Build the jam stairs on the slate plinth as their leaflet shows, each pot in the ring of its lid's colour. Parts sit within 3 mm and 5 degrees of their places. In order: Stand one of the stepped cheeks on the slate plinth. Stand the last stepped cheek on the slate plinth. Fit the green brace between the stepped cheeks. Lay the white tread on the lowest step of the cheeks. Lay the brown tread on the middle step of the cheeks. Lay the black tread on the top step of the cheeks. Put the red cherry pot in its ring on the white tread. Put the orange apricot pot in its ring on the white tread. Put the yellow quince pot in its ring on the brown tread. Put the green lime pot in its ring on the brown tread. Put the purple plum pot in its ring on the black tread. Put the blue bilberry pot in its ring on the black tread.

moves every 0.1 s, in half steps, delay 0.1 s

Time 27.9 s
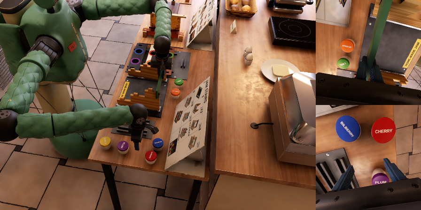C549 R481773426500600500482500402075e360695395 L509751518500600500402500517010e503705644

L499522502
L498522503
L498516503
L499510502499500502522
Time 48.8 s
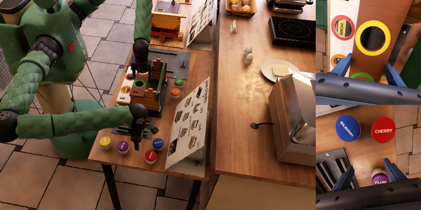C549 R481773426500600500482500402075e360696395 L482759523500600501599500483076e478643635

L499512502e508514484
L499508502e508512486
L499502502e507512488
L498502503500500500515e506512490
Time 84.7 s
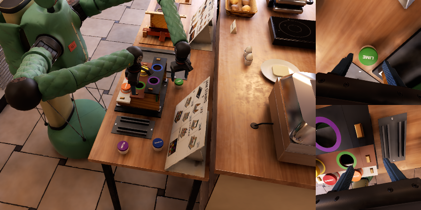C549 R474747487500600501486501401075e378671406 L537773540500600500405500467075e496678654

R480522404e443562463
R478522403e442562468
R478522403e444558473
R478522403e446562477
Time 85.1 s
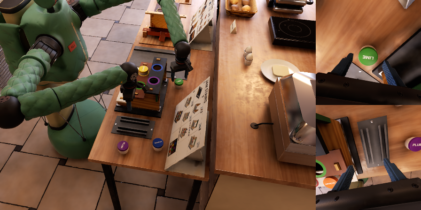C549 R469753462500600501486501401075e362685398 L537773540500600500405500467075e496678654

R479522402e447562480
R478522403e452564483
R480522404
R479526406
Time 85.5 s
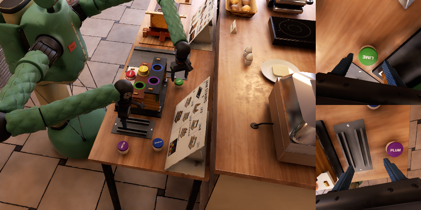C549 R465759443500600502486502401075e348701393 L537773540500600500405500467075e496678655

R479532411
R483542427
R487550443
R493542468
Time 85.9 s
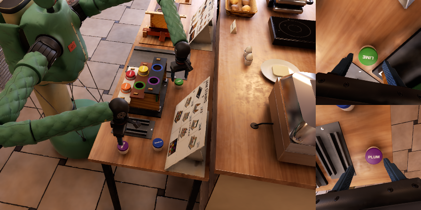C549 R461770425500600502486501401075e339712392 L537773540500600500405500467075e496678655

R496528491
R497512501
R498500503498500499500
hold
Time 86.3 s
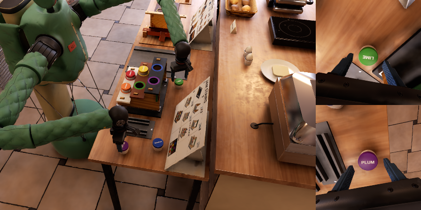C549 R461773424500600501486501401075e338714392 L537773540500600500405500467075e496678655

hold
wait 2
R498496503
R500496504 L500496504
hold
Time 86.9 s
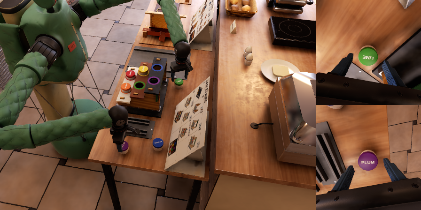C549 R461773424500600500486501401075e338714392 L537773540500600500405500467075e496678655

R498496503 L498498503
hold
hold
L497506501
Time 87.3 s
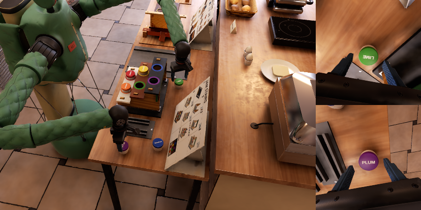C549 R461773424500600500486500401075e338714392 L537773540500600500405500467075e496678655

L496516502501500498500
L498532503
L499542502
L499538502e510530480
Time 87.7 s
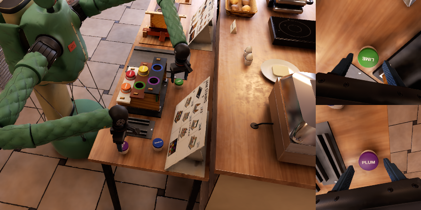C549 R461773424500600500486501401075e338713392 L537778540500600500405500467075e498682654

L499522502500500500473e507520481
L497506501e505514484
hold
hold
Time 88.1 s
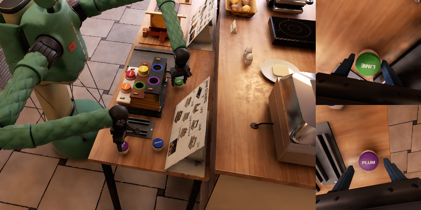C549 R461773424500600500486500401075e338714392 L537783540500600500405500467054e498683653

L500494504
L500484504
L499468502
L497440501
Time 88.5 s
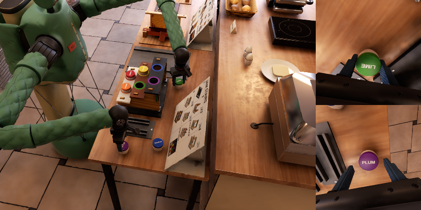C549 R461773424500600500486500401075e338714392 L537782541500600500405500467054e497681654

L497416501e490472497
L498400503e487462495
L498396503500502500500e487464495
L499392502500504500500e487466495
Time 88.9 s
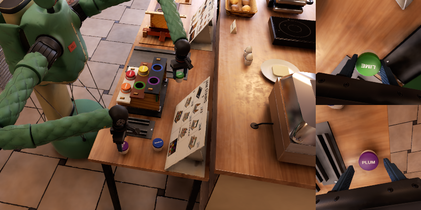C549 R461773424500600500486500401075e338714392 L537763541500600500405500468054e494672656

L499396502500508500500e488470493
L497398501500524500500e491476492
L493410500500538500500e495486492
L479420492500546500500e496488488
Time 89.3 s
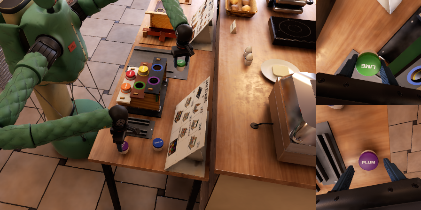C549 R461773424500600500486501401075e338714392 L537741540500600500402500481054e491664658

L462436482500548500500e498492480
L442450472500554500500e501498475
L430460465500560500500e503502472
L424474464500562500500e505506468
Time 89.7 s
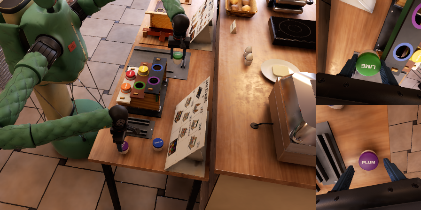C549 R461773424500600500486500401075e338714392 L527729535500600500402500521054e489661656

L424482464500562500500e506508466
L424486464500564500500e508512463
L426490463499564502500e509516461
L428492464499564502500e510518459
